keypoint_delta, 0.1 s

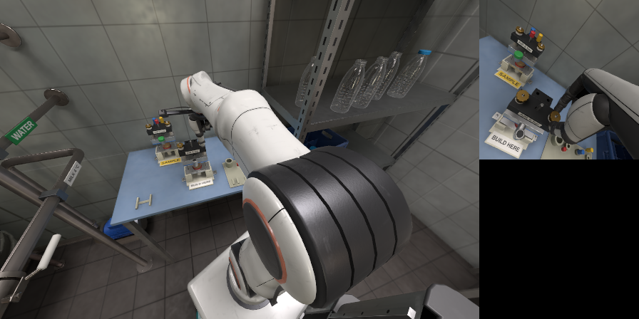R -169 431 561, 0 100 0, -30 0 95, 10, tips 20 43 177, 23 87 179, 9 63 99, -14 58 88, -31 58 79. Base. Camera 1461, 0 70 71, 100 0 0

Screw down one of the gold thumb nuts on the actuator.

R499500500502499495500499504t501496499i499504499m500500500r500500500l500500500 B500500500
